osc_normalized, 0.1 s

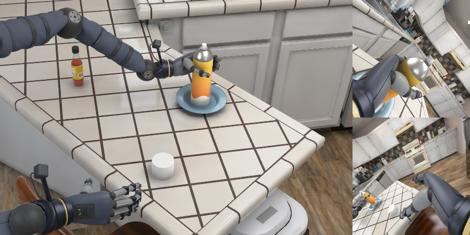R 605 137 286, -24 89 -39, 94 31 12, 96, tips 15 -12 123, 21 105 124, 4 106 126, -13 107 122, -28 104 102. L 462 842 163, 99 14 -1, 14 -99 0, 72, tips 15 5 124, 21 -87 125, 4 -78 125, -13 -83 122, -28 -90 108. Camera 1185 -531 1226, -41 65 -64, 83 55 3

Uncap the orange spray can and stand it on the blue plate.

[0.000, 0.000, 0.000, 0.000, 0.000, 0.000, -1.00, 0.000, 0.000, 0.000, 0.000, 0.000, 0.000, 0.000, 0.000, 0.000, 0.000, 0.000, 0.000, 0.000, 0.000, 0.000, 0.000, 0.000, 0.000, 0.000, 0.000, 0.000, -0.79, 0.000, 0.000, 0.000, 0.000, 0.000, 0.000, 0.000, -0.008, 0.002, 0.000, 0.000, 0.000, -0.005, 0.010, 0.001]
